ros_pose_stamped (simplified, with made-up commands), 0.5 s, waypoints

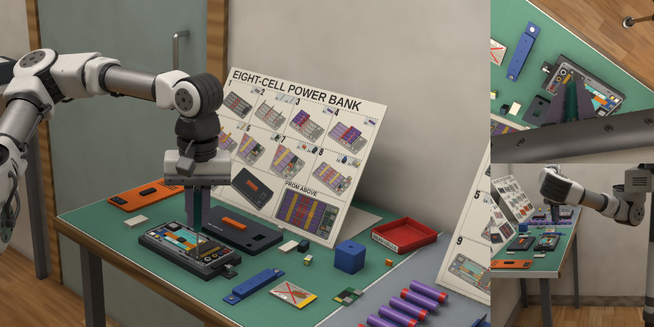R 597 -52 959, 0 0 -100, -88 47 0, 14. Base. Camera 132 -912 1466, 51 77 -38, 84 -53 3
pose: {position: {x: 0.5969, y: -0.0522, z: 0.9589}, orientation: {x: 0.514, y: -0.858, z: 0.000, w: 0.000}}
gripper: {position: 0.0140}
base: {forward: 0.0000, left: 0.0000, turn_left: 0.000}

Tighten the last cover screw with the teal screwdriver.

pose: {position: {x: 0.5970, y: -0.0523, z: 0.9506}, orientation: {x: 0.401, y: -0.916, z: 0.000, w: 0.000}}
gripper: {position: 0.0000}
base: {forward: 0.0001, left: 0.0000, turn_left: 0.000}
